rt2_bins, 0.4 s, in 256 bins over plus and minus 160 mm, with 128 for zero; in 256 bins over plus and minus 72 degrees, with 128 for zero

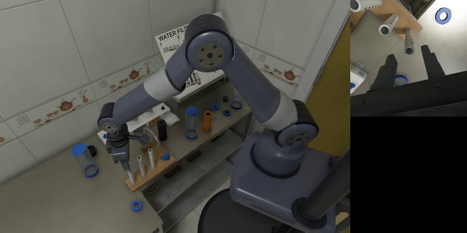R 524 235 941, 1 0 -100, -60 80 -1, 42. Base. Camera 141 544 1614, 35 -62 -71, -89 -46 -3

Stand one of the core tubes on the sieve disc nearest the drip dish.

0 127 128 111 128 128 128 158 128 128 128
